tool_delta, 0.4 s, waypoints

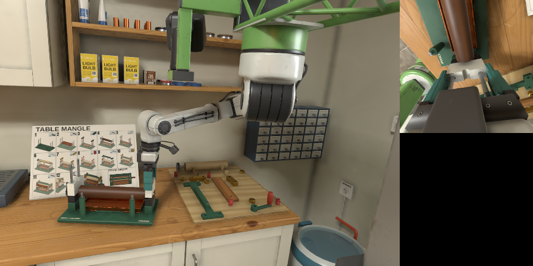R -159 398 852, 0 100 0, -2 0 100, 79. Base. Camera 1423, 1 23 97, 100 -6 0

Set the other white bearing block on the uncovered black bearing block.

R500500506500499501511 B500500500
